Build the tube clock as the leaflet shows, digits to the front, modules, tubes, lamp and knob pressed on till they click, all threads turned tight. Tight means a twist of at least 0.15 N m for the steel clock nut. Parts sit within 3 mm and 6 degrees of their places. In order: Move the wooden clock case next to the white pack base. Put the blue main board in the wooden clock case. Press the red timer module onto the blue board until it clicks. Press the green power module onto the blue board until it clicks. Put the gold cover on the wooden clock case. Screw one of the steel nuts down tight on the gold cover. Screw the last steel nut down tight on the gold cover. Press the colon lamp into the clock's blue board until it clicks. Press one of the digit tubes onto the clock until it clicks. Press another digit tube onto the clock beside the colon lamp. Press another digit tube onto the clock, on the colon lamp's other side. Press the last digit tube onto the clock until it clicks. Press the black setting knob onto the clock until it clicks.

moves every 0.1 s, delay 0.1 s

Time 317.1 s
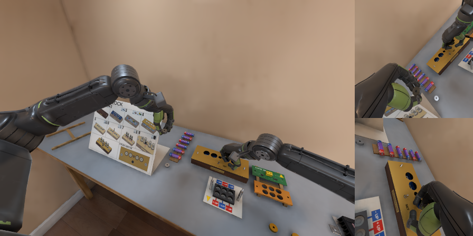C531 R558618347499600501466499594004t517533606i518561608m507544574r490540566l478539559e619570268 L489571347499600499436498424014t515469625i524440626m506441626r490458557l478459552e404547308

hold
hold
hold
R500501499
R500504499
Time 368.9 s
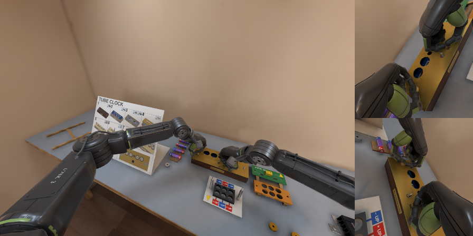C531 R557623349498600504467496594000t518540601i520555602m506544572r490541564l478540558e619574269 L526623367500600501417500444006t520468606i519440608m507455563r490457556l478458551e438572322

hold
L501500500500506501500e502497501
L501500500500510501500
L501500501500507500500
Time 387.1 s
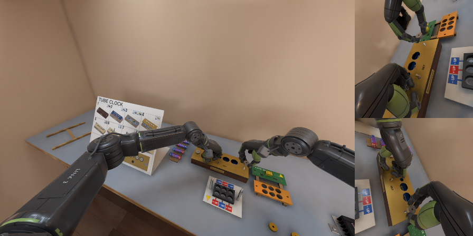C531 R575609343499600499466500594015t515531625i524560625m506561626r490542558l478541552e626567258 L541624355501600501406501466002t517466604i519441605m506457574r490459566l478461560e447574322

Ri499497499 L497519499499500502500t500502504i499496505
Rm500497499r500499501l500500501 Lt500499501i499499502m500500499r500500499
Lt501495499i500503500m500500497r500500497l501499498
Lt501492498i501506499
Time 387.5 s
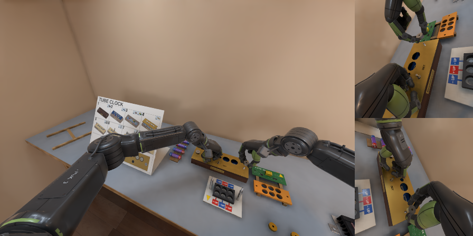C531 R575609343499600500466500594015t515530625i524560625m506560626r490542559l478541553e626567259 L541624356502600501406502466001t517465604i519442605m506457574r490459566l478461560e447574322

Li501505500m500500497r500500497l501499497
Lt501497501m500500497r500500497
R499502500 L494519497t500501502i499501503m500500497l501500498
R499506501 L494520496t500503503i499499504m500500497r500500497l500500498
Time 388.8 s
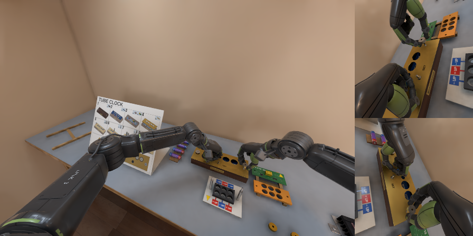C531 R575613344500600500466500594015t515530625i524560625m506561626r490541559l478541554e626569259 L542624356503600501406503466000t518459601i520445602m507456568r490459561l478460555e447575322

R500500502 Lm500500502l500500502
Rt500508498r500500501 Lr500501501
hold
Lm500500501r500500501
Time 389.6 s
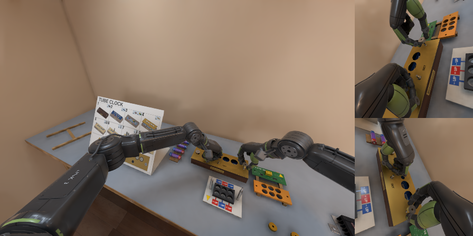C531 R575613344500600500466500594015t515530625i524560625m506561626r490541560l478541554e626569259 L542624356503600501406503466000t518459601i520445602m507456572r490459564l479460558e447575322

R499505500e501498499
R500505501t500509498
R500504501m500495498
R499504500i499496499
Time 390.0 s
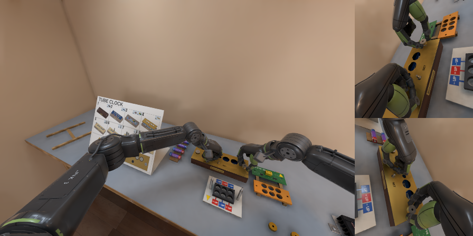C531 R575615344500600500466500594015t515530625i524560625m506561625r490541559l478541554e626569259 L542624356503600502406503466000t518459601i520445602m507456572r490459564l479460558e447575322

Rr500501499l501500499
Rt501510497
R499500501
Rr500500499
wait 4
R500501501500501500500t501505499i500498500m500497499
R500502501501501500500t500501500i500500501m500499500
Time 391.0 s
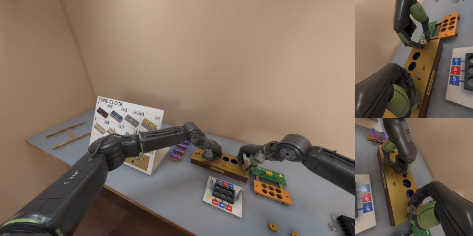C531 R575616344500600500466500594015t514530625i524559625m507561625r490542558l479541553e626569259 L542624356503600502406503466000t518459601i520445602m507456572r490459564l479460558e447575322

Rt500498500i500502500m500502500
Rt500496500i500504500m500505500
Rt500496499i500505499
R500500501t500497500m500504500r500500501
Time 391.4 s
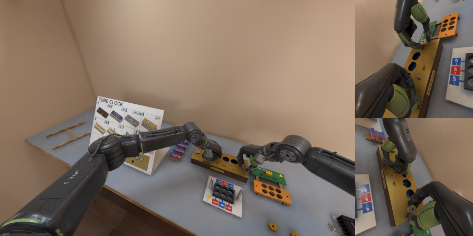C531 R575616344500600501467499594019t514528625i524561626m507563626r490542558l479541553e626569258 L542624356503600501406503466000t518459601i520445602m507456572r490459564l479460558e447575322

Rt500499500i500503500r500499504l500499503
Rt501501500l500499504
Rr500500504l500499503
R500500501r500500503l500500502
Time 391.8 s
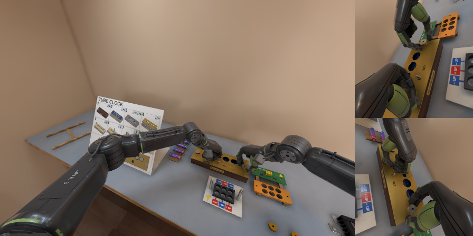C531 R575616344500600501467499594026t514526625i524566625m507567626r490541561l478540555e626569258 L542624356503600501406503466000t518459601i520445602m507456572r490459564l479460558e447575322

Rl500500502
R500500501r500500502
Rr500500502l500500502
hold
R501500498r500499501l501500501
R503500492r500499501
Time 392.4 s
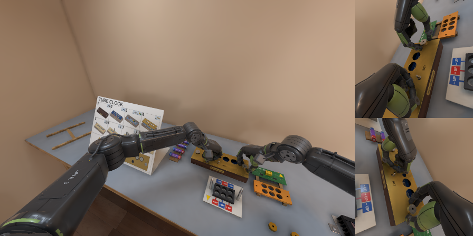C531 R576616344500600501467499594025t515527624i524566625m507567626r490541565l478540559e626569258 L542624356503600501406503466000t518459601i520445602m507456572r490459564l479460558e447575322

R509500493
R519500498
R517501509i499495499m499497499
R499501522i498490498
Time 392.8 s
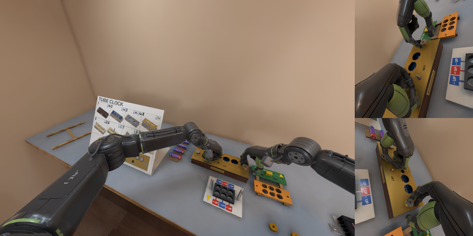C531 R581616342500600501467499594029t515527624i525574627m507567626r490540566l479540559e628569254 L542624356503600501406503466000t518459601i520445602m507456572r490459564l479460558e448575322

R483500521m500499500
R480500507i500499500
R482500497i500501500
R480500496t505503500 L494523496
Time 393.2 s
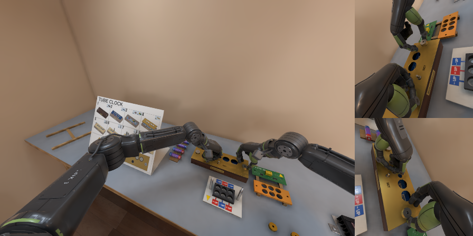C531 R576616348500600500467500594027t509524624i524565625m506566626r490540566l479540559e625570261 L542624356503600501406503466000t518459601i520445602m507456572r490459564l479460558e447575322

R482500490t508506500i500501500
R490500476t509511499
R505500477
R518500494t500501500
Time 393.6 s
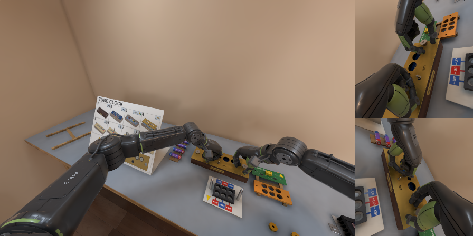C531 R571616340500600501467499594023t516528624i524566625m506566626r490540566l479540559e626570259 L542624356503600501406503466000t518459601i520445602m507456572r490459564l479460558e447575322

R525500507e504495493
R531501508t498498500m499494498e505495491
R520501512m499491497e500498501
R501501522i498492499m499497499e491501518
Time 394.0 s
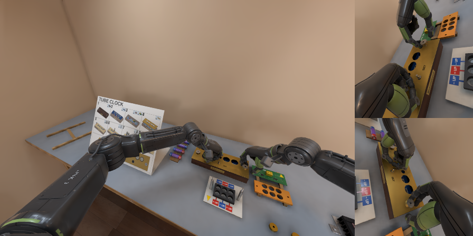C531 R581616342500600501466499594027t516528624i525573626m507567626r490540566l479540559e628569254 L542624356503600501406503466000t518459601i520445602m507456572r490459564l479460558e448575322

R484500521i499494499m499500500
R481500507i500499500m500501500
R482500497
R479500496
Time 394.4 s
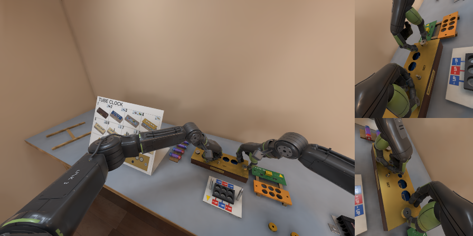C531 R576617348500600500467500594026t509525624i524565625m506566625r490540566l479540559e625570261 L542624356503600501406503466000t518460601i520445602m507456572r490459564l479460558e447575322

R482500490t508505500
R490500476t510510500
R506500477t505508499
R518500494t500502500
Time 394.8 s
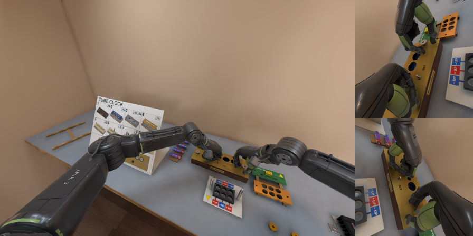C531 R571617340500600501466499594024t516527624i524566625m506566625r490540566l479540559e626570259 L542624356503600501406503466000t518459601i520445602m507456572r490459564l479460558e447575322

R525500507t498499500m500498500
R531501508m499493499
R521501512m499491498
R501501522i498491498m499497499e491499519
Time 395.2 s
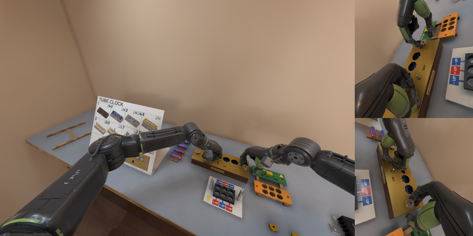C531 R581616342500600501466499594028t515528624i525574627m507567626r490540566l479540559e628570254 L542624356503600501406503466000t518459601i520445602m507456572r490459564l479460558e448575322

R484500521m500500499e489500522
R481500507i500499500m500501500e494501511
R482500497e498499504
R479500496
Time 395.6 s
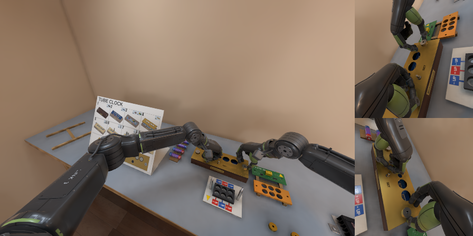C531 R576616347500600500467500594027t510524624i524565625m506566625r490540566l479540559e625570260 L542624356503600501406503466000t518460601i520445602m507456572r490459564l479460558e447575322

R482499491t507506499
R491499477t508510499
R506500477
R518500494t500501500
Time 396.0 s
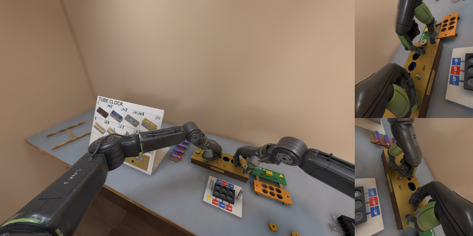C531 R571616340500600501467499594023t516528624i524566625m506566625r490540566l479540559e626569259 L542624356503600501406503466000t518460601i520445602m507456572r490459564l479460558e447575322

R525500507
R531501509
R521501512m499491498
R501501522t499499500i497492498m500497499
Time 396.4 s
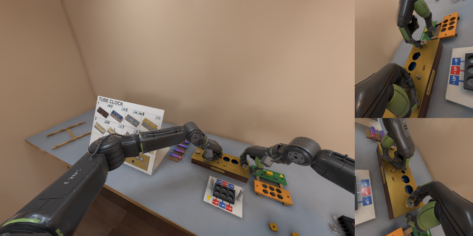C531 R581616342500600501466499594027t516528624i526573627m506567625r490540566l479540559e628569254 L542624356503600501406503466000t518459601i520445602m507456572r490459564l479460558e448575322

R484500521i498494499m500499500
R481500507i500499500m500501500
R482500497
R479500496i501501500
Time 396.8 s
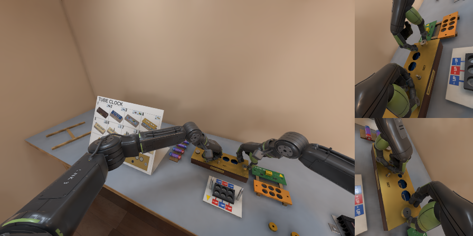C531 R576616347500600500467500594027t510524624i523565625m506565625r490540566l479540559e625570261 L542624356503600501406503466000t518460601i520445602m507456572r490459564l479460558e447575322

R483500494t507506500i500501500m500501500
R492499487t508511499
R501500486t504509499e507497488
R502500492t500502500e505496492
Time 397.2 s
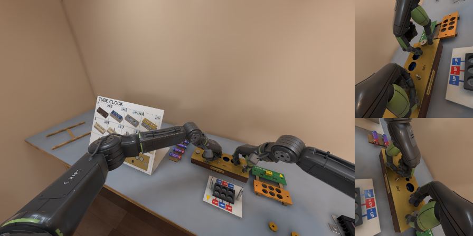C531 R571616343500600501467499594024t516528624i524566625m506566625r490540566l479540559e625570260 L542624356503600501406503466000t518460601i520445602m507456572r490459564l479460558e447575322

R500500498t499499500
Rt498498500
Rt499498500
R505500500
R515500499
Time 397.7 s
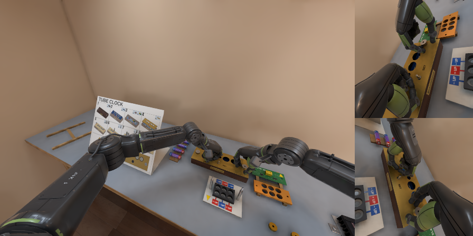C531 R571616342500600501467499594024t515528624i524566625m506566625r490540566l479540559e626569258 L542624356503600501406503466000t518460601i520445602m507456572r490459564l479460558e447575322

R523501500
R528501502500500500500m500496499
R519501510m500494499
R500501522i498491499m500498500
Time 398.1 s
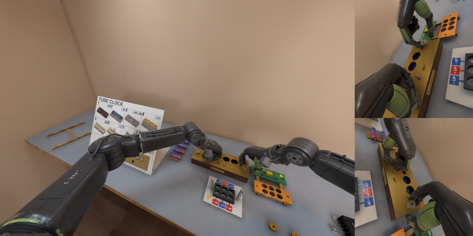C531 R580616342499600501466499594029t515527624i525574627m506568625r490540566l479540559e628569254 L542624356503600501406503466000t518459601i520445602m507456572r490459564l479460558e447575322

R483501521i499494499
R480500507i500499500
R482500496
R479500496t505503500
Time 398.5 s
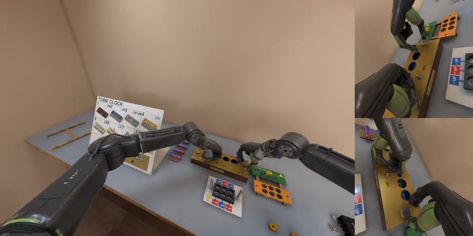C531 R577616348500600501466499594026t511525624i523565625m506566625r490540566l479540559e625570260 L542624356503600501406503466000t518460601i520445602m507456572r490459564l479460558e447575322

R482500490t508506500
R491499476t509511500e508496486
R506500477t504507499
R517500494t500501500
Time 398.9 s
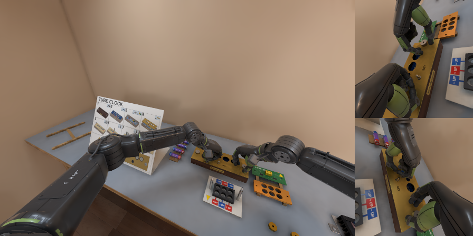C531 R571616342500600501466499594024t516527625i524566626m506566625r490540566l479540559e626569258 L542624356503600501406503466000t518460601i520445602m507456572r490459564l479460558e447575322

R525501507t498499500
R531501508t498498500
R520501512m499491497
R501501522i498491498m499497499
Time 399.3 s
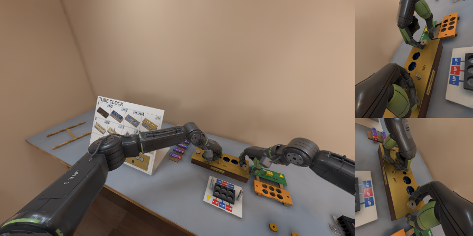C531 R579616342499600501466499594028t516528624i526574627m507568626r490540566l479540559e628569254 L542624356503600501406503466000t518459601i520445602m507456572r490459564l479460558e448575322

R484500521i499493498m499500500
R481500507i500499500m500501501
R482500497
R479500496m501501500
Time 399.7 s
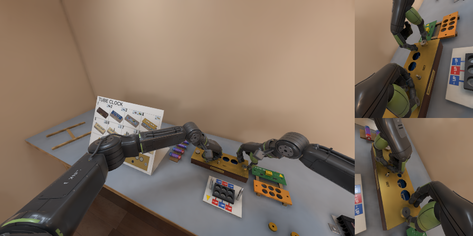C531 R577616348500600501466499594025t511525624i524565625m506566625r490540566l479540559e625570260 L542624356503600501406503466000t518460601i520445602m507456572r490459564l479460558e447575322

R482500490t507506500i500501500
R491500476t508511499e508496486
R506500477t504507499
R518499494t500501500
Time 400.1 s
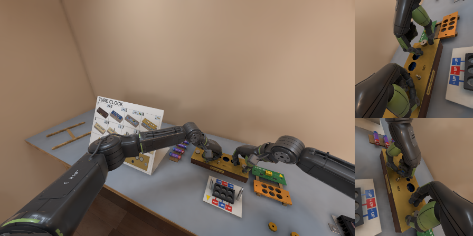C531 R571617342500600501466499594025t515527625i524566625m507566625r490540566l479540559e626569258 L542624356503600501406503466000t518460601i520445602m507456572r490459564l479460558e447575322

R525501507
R531501509t498498500m498493498
R520501512t499499500m498490498
R501501523i498491499m499496499
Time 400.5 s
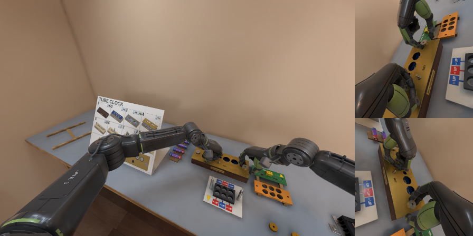C531 R579616342499600501466499594029t516528624i526574627m507569626r490540566l479540559e628568254 L542624356503600501406503466000t518459601i520445602m507456572r490459564l479460558e448575322

R484500522i498493499m500499500
R480500507i499498499m501502500
R482500496i500501500
R480500495t505502500
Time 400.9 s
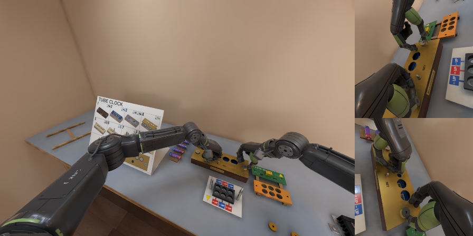C531 R577616348500600501466499594025t510525624i523565625m506565625r490540566l479540559e625569260 L542624356503600501406503466000t518460601i520445602m507456572r490459564l479460558e447575322

R482500490t509505500
R490500476t510510499
R506500477t504507499e511495480
R518500494t500501500
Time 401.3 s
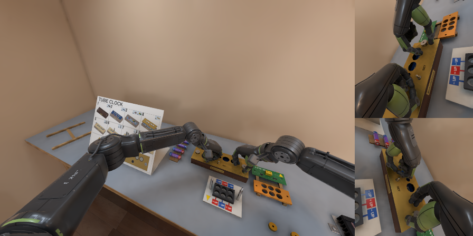C531 R571616342500600501466499594025t516527624i524567625m507567625r490540566l479540559e626570258 L542624356503600501406503466000t518460601i520445602m507456572r490459564l479460558e447575322

R525500507t498499500m499498500
R531501509m498493499
R520502512m498490498
R501501523i498491498m500496499
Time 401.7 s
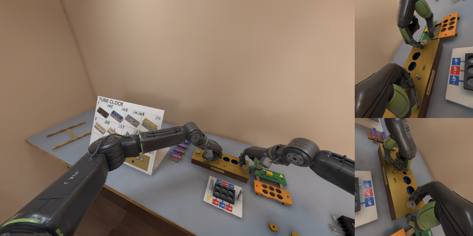C531 R579616342499600501466499594029t516528624i525574627m506569626r490540566l479540559e628568254 L542624356503600501406503466000t518459601i520445602m507456572r490459564l479460558e448575322

R484500522i499493499m500500499
R480500507i500498500m500502500
R482500496i500501500
R479500495
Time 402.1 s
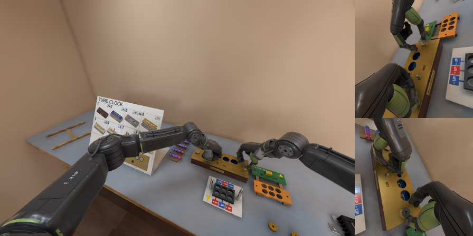C531 R577616348500600501466499594025t511525624i523565625m506566625r490540566l479540559e625569260 L542624356503600501406503466000t518460601i520445602m507456572r490459564l479460558e447575322

R482500493t508505500i500501500
R491500487t510510499
R501500486t505508499
R503500492t500502500
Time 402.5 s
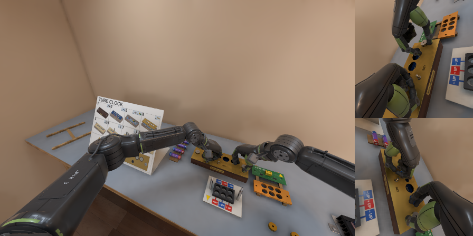C531 R571616344500600501466499594025t516527624i524566625m506566625r490540566l479540559e625570260 L542624356503600501406503466000t518460601i520445602m507456572r490459564l479460558e447575322

R501500498t498499500
hold
hold
R509501500
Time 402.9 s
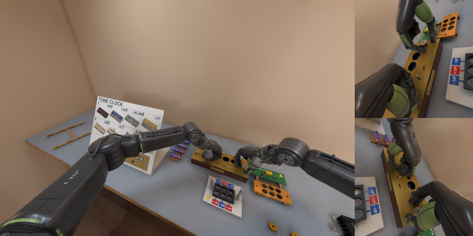C531 R572616342500600501466499594023t516528624i524566625m506566625r490540566l479540559e626570258 L542624356503600501406503466000t518460601i520445602m507456572r490459564l479460558e447575322

R519501499e505495491
R526500500m500498500
R525500504m500495499
R510501516
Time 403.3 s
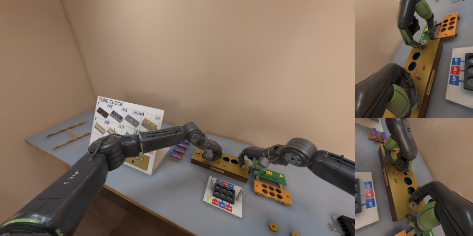C531 R578616341499600501466499594028t515527624i525572626m506569626r490540566l479540559e628568255 L542624356503600501406503466000t518460601i520445602m507456572r490459564l479460558e447575322

R490501524i498490499
R480500516i500497500
R481500501
R480500495i500501500
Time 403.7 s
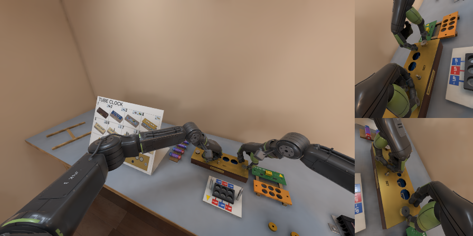C531 R577617348500600501466499594025t513525624i523565626m506566625r490540566l479540559e625569260 L542624356503600501406503466000t518460601i520445602m507456572r490459564l479460558e447575322

R479500494t507504501
R486500483t510508500m500501500
R497500474t508511500
R512500484t502503500
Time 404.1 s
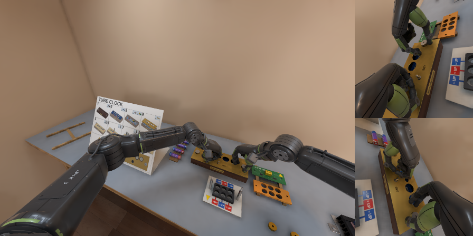C531 R571617344500600501466499594026t515525625i523566626m506566625r490540566l479540559e625569260 L542624356503600501406503466000t518460601i520445602m507456572r490459564l479460558e447575322

R521500502t499500500
R528501509t497498500m500495499e504495493
R528501509m499491498
R512501517m500492498
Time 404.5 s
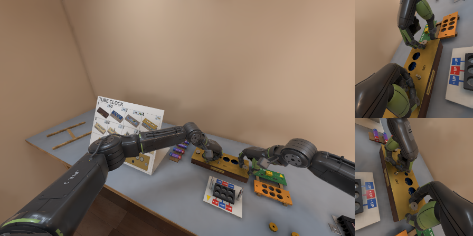C531 R577616341499600501466499594028t516528625i525571626m507572626r490540566l479540559e628568255 L542624356503600501406503466000t518459601i520445602m507456572r490459564l479460558e448575322

R492501524i499491498m500498499
R481500516m500501500
R481500501i500499500
R480500495i500501501
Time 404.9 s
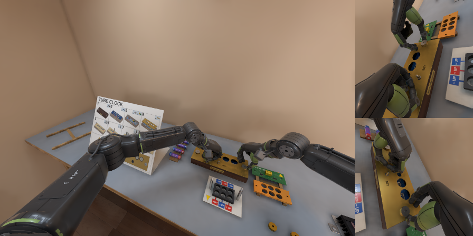C531 R577616348500600501466499594025t512525625i524565625m506565625r490540566l479540559e625569260 L542624356503600501406503466000t518460601i520445602m507456572r490459564l479460558e447575322

R480500494t507505499
R486500484t509509499i500501500
R498500474t507511498
R513500484t501503500
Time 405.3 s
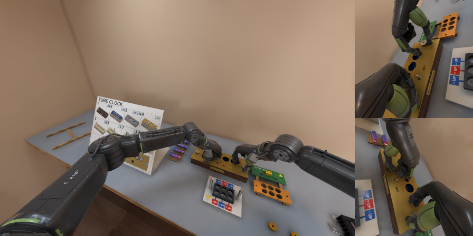C531 R570616344500600501466499594025t515526624i524566626m506566625r490540566l479540559e625569260 L542624356503600501406503466000t518460601i520445602m507456572r490459564l479460558e447575322

R521500502t499499500
R528501509t498498501
R529502510m498491498e503495495
R512502517t499499500i499495499m499491498
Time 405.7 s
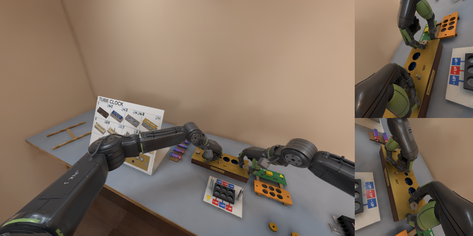C531 R577616341499600501466499594029t516528624i525571626m507572627r490540566l479540559e628569254 L542624356503600501406503466000t518459601i520445602m507456572r490459564l479460558e448575322

R491501524i498491499m500498500
R480500515m500501500
R482500501
R481500496i500501500
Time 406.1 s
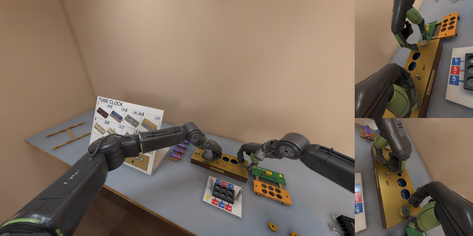C531 R577617348500600501466499594026t513525625i523565626m506565625r490540566l479540559e625569260 L542624356503600501406503466000t518460601i520445602m507456572r490459564l479460558e447575322

R480500495t506506500
R486500484t508509500
R498500474t506511499
R513500484t501503499
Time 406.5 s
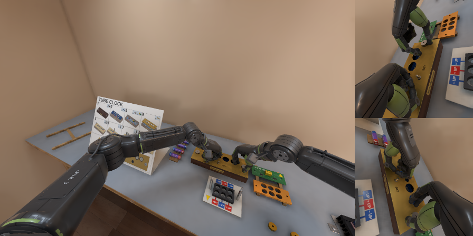C531 R570617344500600501466499594025t515526625i523566626m506566625r490540566l479540559e625569260 L542624356503600501406503466000t518460601i520445602m507456572r490459564l479460558e447575322

R521500502t499499500
R528501510m500495499
R528501510m499491498
R512501517t499499500i499495499m500492498
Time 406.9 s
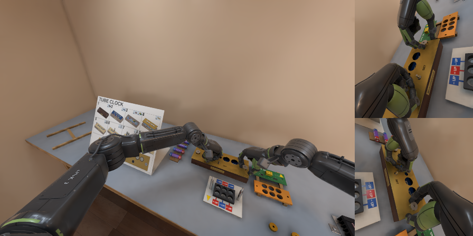C531 R577616341499600501466499594028t516528624i525571626m506571626r490540566l479540559e628569255 L542624356503600501406503466000t518459601i520445602m507456572r490459564l479460558e448575322

R492501524i498491499m500498500e488500524
R481500516i499495499m500501500e490498520
R481500501i500498499
R481500495t503502500i500501500
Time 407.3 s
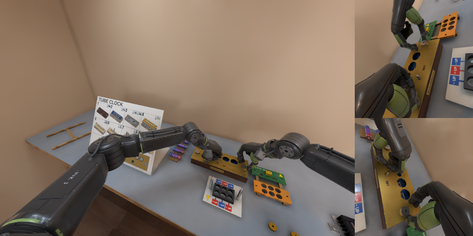C531 R577617348500600501466499594025t512525625i523565625m506565625r490540566l479540559e625568261 L542624356503600501406503466000t518460601i520445602m507456572r490459564l479460558e447575322

R480500496t507505500
R487500491t509508499
R497500485t508511499
R503500488t502504499
